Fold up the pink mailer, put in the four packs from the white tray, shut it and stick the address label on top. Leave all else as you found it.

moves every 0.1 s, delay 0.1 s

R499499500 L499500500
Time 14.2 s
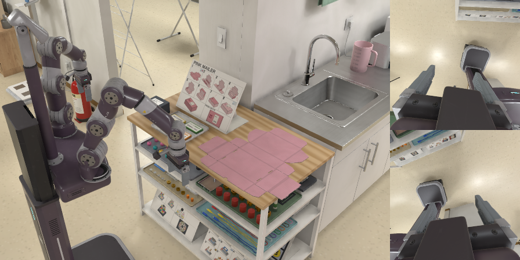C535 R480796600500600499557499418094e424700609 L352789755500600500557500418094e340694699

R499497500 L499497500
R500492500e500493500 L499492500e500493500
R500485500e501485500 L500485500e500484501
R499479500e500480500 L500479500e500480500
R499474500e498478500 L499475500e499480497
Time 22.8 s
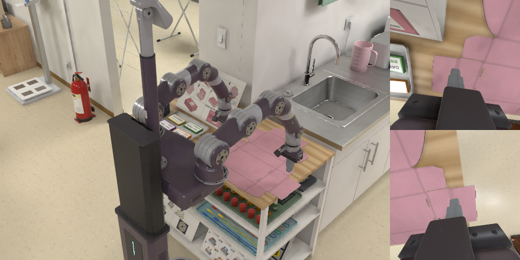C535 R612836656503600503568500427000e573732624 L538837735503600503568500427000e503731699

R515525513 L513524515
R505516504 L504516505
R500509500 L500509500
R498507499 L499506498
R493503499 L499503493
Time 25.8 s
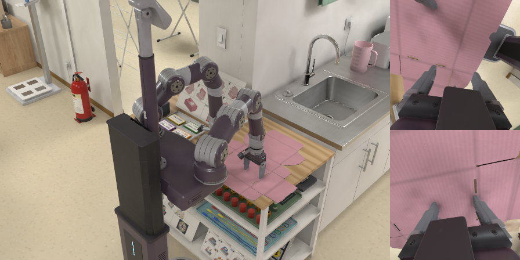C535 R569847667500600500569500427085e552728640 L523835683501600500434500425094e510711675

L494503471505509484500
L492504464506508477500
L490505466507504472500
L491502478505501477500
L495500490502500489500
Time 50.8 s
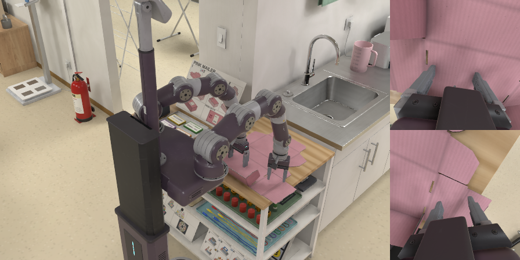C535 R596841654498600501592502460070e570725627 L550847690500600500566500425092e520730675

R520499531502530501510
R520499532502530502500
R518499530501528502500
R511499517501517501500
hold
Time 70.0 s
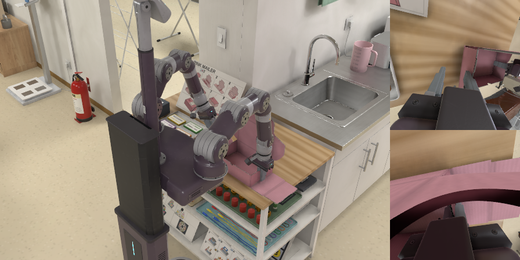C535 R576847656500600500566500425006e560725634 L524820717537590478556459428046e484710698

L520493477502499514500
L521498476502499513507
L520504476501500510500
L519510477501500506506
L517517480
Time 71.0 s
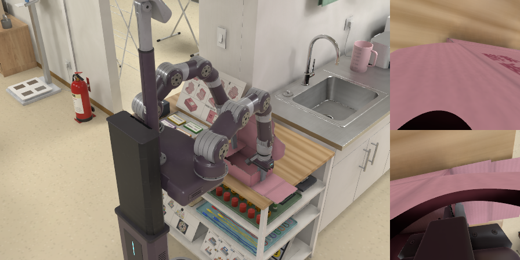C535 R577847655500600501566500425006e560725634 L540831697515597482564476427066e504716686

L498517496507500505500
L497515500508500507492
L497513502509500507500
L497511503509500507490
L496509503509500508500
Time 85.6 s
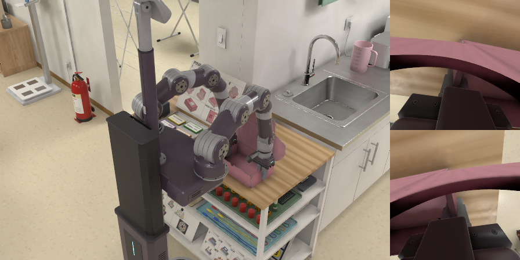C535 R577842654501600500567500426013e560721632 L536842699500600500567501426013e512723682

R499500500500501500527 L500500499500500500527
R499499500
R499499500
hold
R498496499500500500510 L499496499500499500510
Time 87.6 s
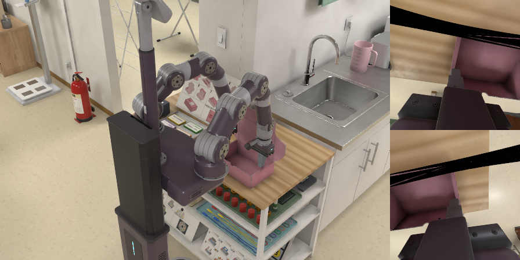C535 R575824654500600500566500425000e555705629 L535825696499600500567500426000e508706678

R499512499 L499512499
R500512500 L499512500
R500509500 L500509500
R499506499
L499506500
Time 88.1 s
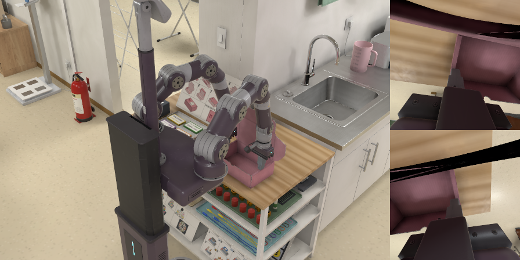C535 R574829654501600500566500425000e556709630 L535829696500600500567500426000e509710679

hold
hold
R499504499 L499505500
R499499499e501498501 L499501500e503498501
R499491499e501491501 L499493500e503491501
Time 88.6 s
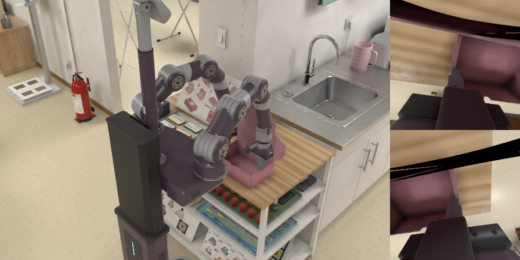C535 R574828654501600500566499425000e556708630 L535828696499600500567500426000e510709679

R499484499e502484501 L499485500e501485500
R499482499e501484500 L499482499e500483500
R498488498e500490500 L498487498e501489500
Re501498500 Le501497500
R500499500
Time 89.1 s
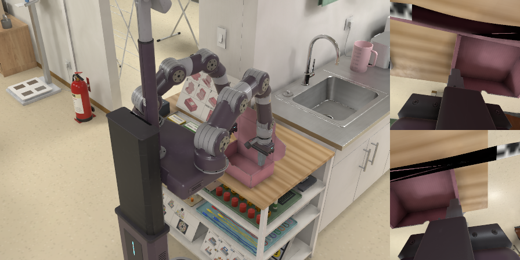C535 R574822653500600500566500425000e556702630 L535822696499600500567500426000e510703679

hold
hold
hold
R505493492500487500510 L484499510500487500511
R512488484500475500517 L470499521500474500522
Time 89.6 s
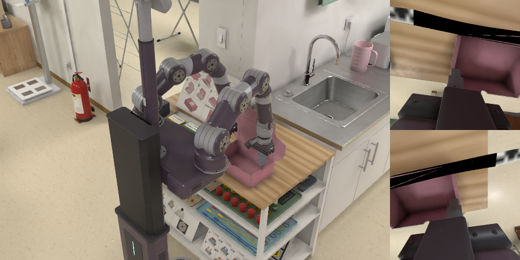C535 R577821652500600500576500435017e557701629 L531823699499600500576500435016e508703681

R515486482500471500500 L465499525501470499500
R516486483500471500508 L464499526501469500510
R515486483500471499500 L464500525500469500500
R516486483500471499508 L465499526500469500511
R516487483500471500500 L465499526500469500500
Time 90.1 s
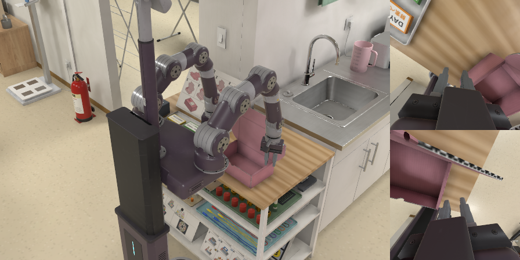C535 R585814643501600500598499480033e562694621 L514822712501600500599499483043e496700693

R517488484500471500500 L465499525501470500511
R523489486500471499500 L464499525501470501500
R527492488500471499500 L464499525500469501511
R531494489500471500500 L465499526500469500500
R534495491500471499503 L465499526501469500510
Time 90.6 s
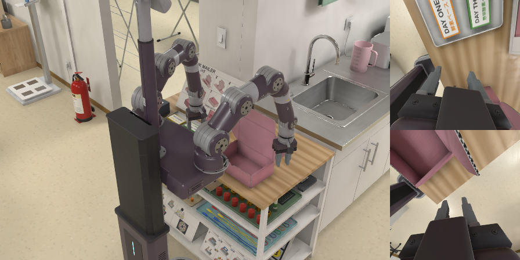C535 R599809636501600501594499535033e568693613 L494822726501600500591499541065e482700704

R534495492500471499500 L465500526501469501500
R532495491500473499500 L467500524500471501500
R520497494500483499500 L479499514500482500500
L492498504
R500499499 L498499500
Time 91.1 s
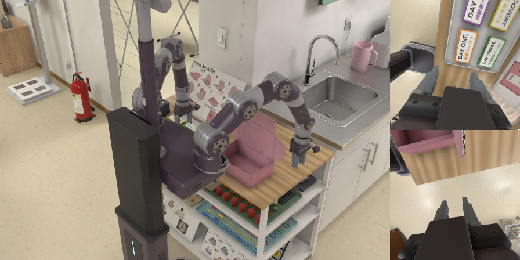C535 R612807633501600501574499567036e573696609 L481822735501600500569499573075e472701709

hold
hold
L500499499
hold
hold
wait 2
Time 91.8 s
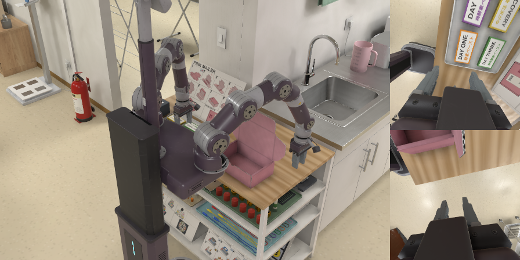C535 R612807633501600501575498566036e573696610 L481822735501600500569499573075e472701709

R500499498
hold
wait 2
B502504500
B507514500
B513526500
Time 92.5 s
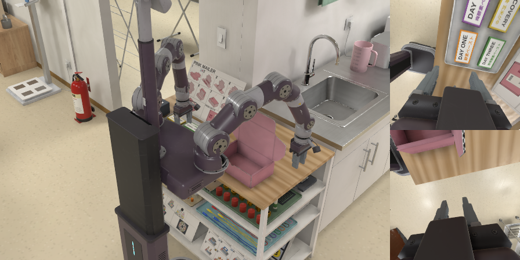C535 R612807634501600502575498566036e573696612 L481822736500600501569499573075e471701712

R498499504 B515530500
B512525500
B506512500
hold
hold
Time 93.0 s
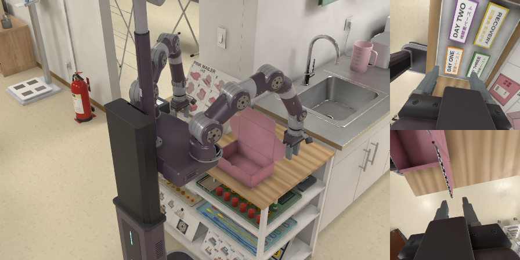C535 R608807648502600501575498566036e570696622 L477823750501600499569500573075e468701722

R501500494
hold
hold
L498501503500500500500
L499499499
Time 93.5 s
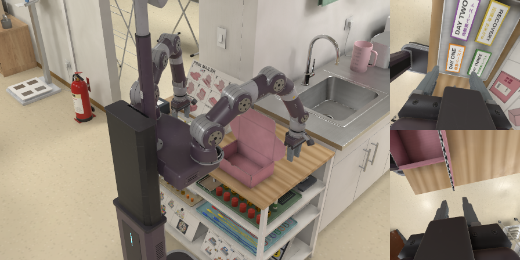C535 R608807647501600501575498566036e570696623 L477823749500600500569500572075e468701722

hold
hold
L499517498
L499536499
L499541499
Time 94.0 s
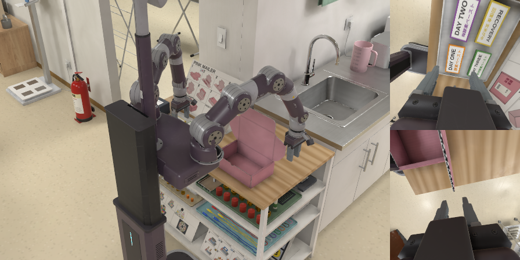C535 R608807646501600501575498566036e570696622 L477828748500600500569500572075e469708724

L498539498500500500500
L498531498
L499522498
L500512498
L500506499501500500460
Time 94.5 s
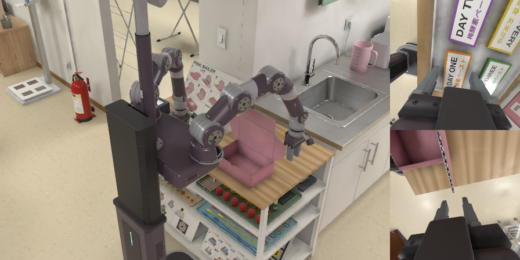C535 R608807646501600501575498566036e570696622 L477846748500600500569500573075e470722727

L500501500501500500460
L499499499500500500460
L499499499500500500490
L500497499500500500490
L500488499500500500490
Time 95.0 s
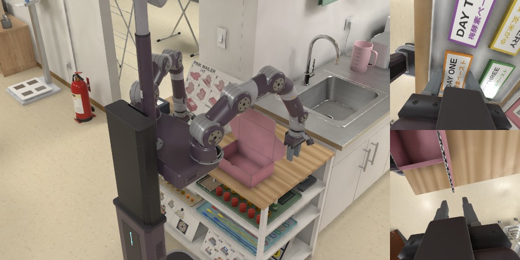C535 R608807646501600501575498566036e570696622 L477846748500600500569500573055e470723726

L501477498500501500500
L508465491500505500500
L517458483500511500500
L529467471499518500500
L539479462499524500500
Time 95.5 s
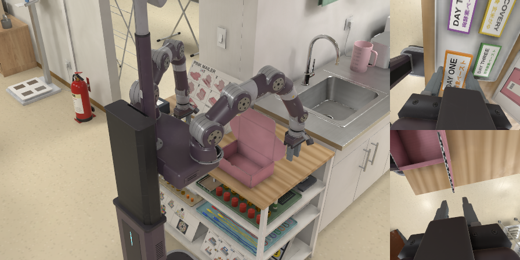C535 R608807646501600501575498566036e570696622 L487828739500600501583499556055e476706720

L544485458499527500500
L545487458499527500500
L544487458499527500500
L544486457499527500500
L544488457499527499500
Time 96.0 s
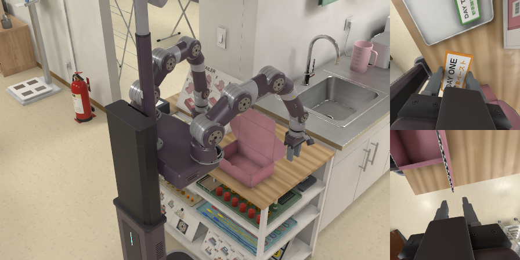C535 R608807646501600501575498566036e570696622 L510821719499600501599501513055e494698702

L543491456499526499500
L544495456499525499500
L544499455499526500500
L543501454499525500500
L543501455499524499500
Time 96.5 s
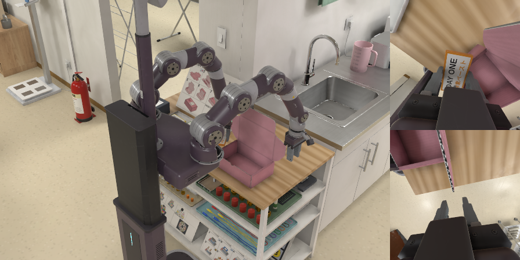C535 R608807646501600501575498566036e570696622 L534820696499600501594501466055e508699683

L543501454499525499500
L543501454499525499500
L542502455499524499500
L539502458499522499500
L524500473499514499500
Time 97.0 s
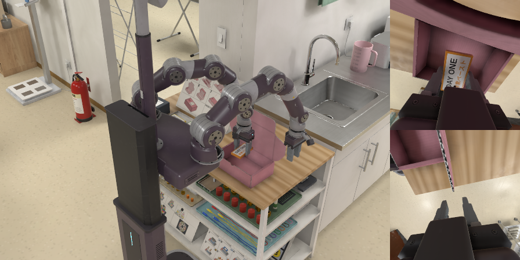C535 R608807646501600501575498566036e570696622 L558821672499600501570501428055e518707665

hold
L500499499
hold
L499503500
L501520501
